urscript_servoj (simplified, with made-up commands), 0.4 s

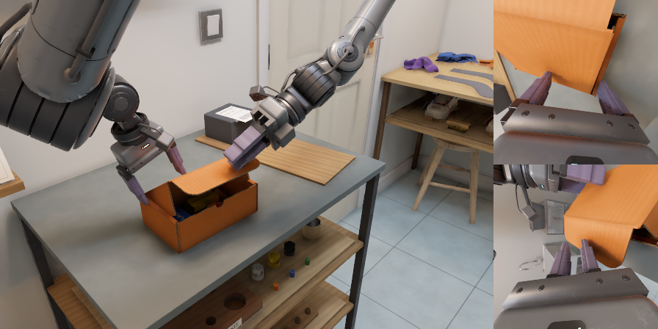R joints 51 46 -119 109 14 -6 -68, 322 -15 174, 27 82 -51, 22 -57 -79, 23. L joints 34 15 -47 64 -71 -37 99, 465 55 99, -4 -31 -95, 12 94 -31, 87. Torso joints 708. Base. Camera -131 468 522, 58 -66 -48, -76 -65 -2
right: servoj([0.8988, 0.7985, -2.0701, 1.9097, 0.2518, -0.1064, -1.1907])
right: rq_move(193)
left: servoj([0.5971, 0.2623, -0.8169, 1.1213, -1.2406, -0.6447, 1.7333])
left: rq_move(18)
set_torso([0.708])
set_base([0.000, 0.000, 0.0000])

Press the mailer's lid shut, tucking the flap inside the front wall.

right: servoj([0.6315, 0.6088, -2.0695, 1.7987, 0.7769, -0.4064, -1.8705])
left: servoj([0.5880, 0.2638, -0.8193, 1.1088, -1.2205, -0.6262, 1.7025])
left: rq_move(15)
set_torso([0.706])
